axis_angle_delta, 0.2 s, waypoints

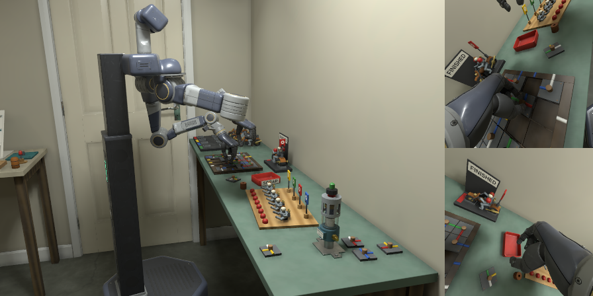R 423 -200 171, 0 0 -100, 91 -42 0, 19, tips 15 23 124, 15 71 126, 6 43 74, -10 40 66, -21 39 60. L 424 2 38, -4 -5 -100, -58 81 -1, 2, tips 15 -35 125, 16 -59 126, 6 -44 64, -10 -42 57, -22 -41 52. Base. Camera -291 -1614 566, 38 89 -25, 92 -39 -2

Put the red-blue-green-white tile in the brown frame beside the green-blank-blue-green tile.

right position: 0.0 -0.1 0.1; gripper: 2.0; thumb: 0.0 0.0 0.0; index: 0.0 0.0 0.0; middle: 0.0 0.0 0.0; ring: 0.0 0.1 -0.1; little: -0.1 0.0 -0.1
left position: 0.1 0.2 -0.2; rotation: -0.22 -0.62 -0.76 0.1; gripper: 0.0; thumb: 0.1 -0.9 -0.3; index: 0.0 0.8 -0.2; middle: 0.0 0.0 0.0; ring: 0.0 0.1 0.1; little: 0.1 0.1 0.1
base: 0.0 0.0 0.0
